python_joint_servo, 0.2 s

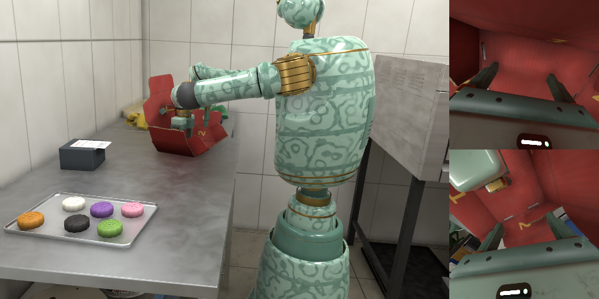R joints 81 24 -73 85 112 -118 18, 542 -110 84, 2 2 -100, 98 -19 1, 88. L joints 83 9 -89 71 107 -100 93, 534 25 15, 0 0 -100, 0 -100 0, 101. Torso joints 290. Base. Camera -152 1270 445, 36 -89 -30, -92 -39 5
right.servo_j([1.413, 0.413, -1.278, 1.478, 1.955, -2.060, 0.313])
right.gripper.move(0.088)
left.servo_j([1.451, 0.165, -1.551, 1.237, 1.859, -1.753, 1.628])
left.gripper.move(0.101)
torso.move(0.290)
base.move(0.000, 0.000, 0.000)

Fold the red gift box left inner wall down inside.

right.servo_j([1.411, 0.419, -1.314, 1.513, 1.965, -2.054, 0.428])
left.servo_j([1.429, 0.159, -1.553, 1.212, 1.837, -1.730, 1.606])
torso.move(0.289)
